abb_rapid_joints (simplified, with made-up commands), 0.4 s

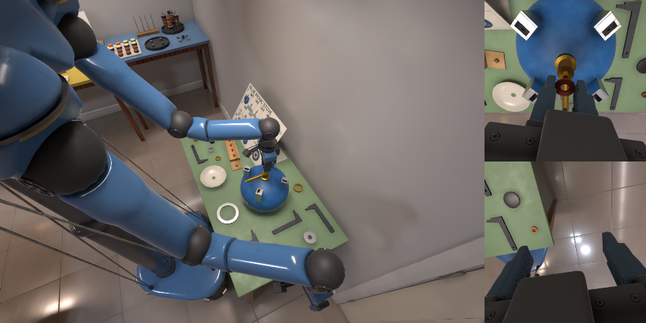R joints 39 17 98 0 -115 -39, 426 -493 328, 0 0 -100, 0 -100 0, 94. L joints -29 29 67 0 -97 18, 541 -43 267, 0 0 -100, -20 -98 0, 26. Torso joints 845. Base. Camera 257 -518 1046, 21 56 -80, 92 -40 -4
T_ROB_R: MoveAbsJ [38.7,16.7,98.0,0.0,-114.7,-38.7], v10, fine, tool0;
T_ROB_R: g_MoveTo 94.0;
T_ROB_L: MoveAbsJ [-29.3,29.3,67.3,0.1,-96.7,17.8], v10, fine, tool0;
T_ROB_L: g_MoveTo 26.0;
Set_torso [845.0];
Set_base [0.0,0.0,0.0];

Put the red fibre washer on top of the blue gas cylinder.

T_ROB_L: MoveAbsJ [-29.2,29.2,63.3,0.1,-92.6,17.8], v60, fine, tool0;
T_ROB_L: g_MoveTo 20.5;
